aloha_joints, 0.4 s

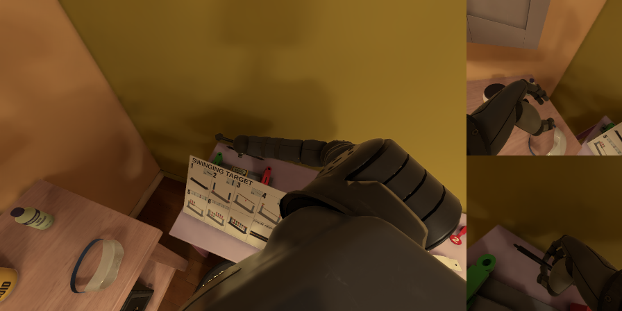R joints 15 48 -42 87 10 -70 101, 487 -424 49, 6 5 -100, 49 -87 -1, 0, tips 17 35 106, 19 55 108, 6 45 63, -10 43 56, -22 42 51. L joints 18 105 -56 121 48 13 97, 428 331 342, 20 -79 -58, -97 -25 1, 38, tips 15 -20 124, 24 -73 126, 6 -73 125, -10 -40 66, -21 -39 59. Torso joints 834. Base. Head -40 54. Camera 106 -47 775, 44 -37 -81, -64 -76 0
[0.320, 1.825, -0.986, 2.115, 0.845, 0.233, 1.688, 0.39, 0.015, -0.020, 0.124, 0.024, -0.073, 0.126, 0.006, -0.073, 0.125, -0.010, -0.040, 0.066, -0.021, -0.039, 0.059, 0.259, 0.837, -0.727, 1.524, 0.166, -1.217, 1.759, 0.00, 0.017, 0.035, 0.106, 0.019, 0.055, 0.108, 0.006, 0.045, 0.063, -0.010, 0.043, 0.056, -0.022, 0.042, 0.051, 0.834, 0.000, 0.000, 0.000, -0.700, 0.950]

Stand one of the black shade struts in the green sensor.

[0.321, 1.824, -0.987, 2.115, 0.846, 0.232, 1.686, 0.39, 0.014, -0.020, 0.124, 0.024, -0.073, 0.126, 0.006, -0.073, 0.125, -0.010, -0.040, 0.066, -0.021, -0.039, 0.059, 0.169, 0.952, -0.653, 1.789, 0.263, -1.091, 1.845, 0.01, 0.018, 0.039, 0.104, 0.020, 0.051, 0.106, 0.006, 0.045, 0.063, -0.010, 0.043, 0.056, -0.021, 0.042, 0.051, 0.835, 0.000, 0.000, 0.000, -0.700, 0.950]
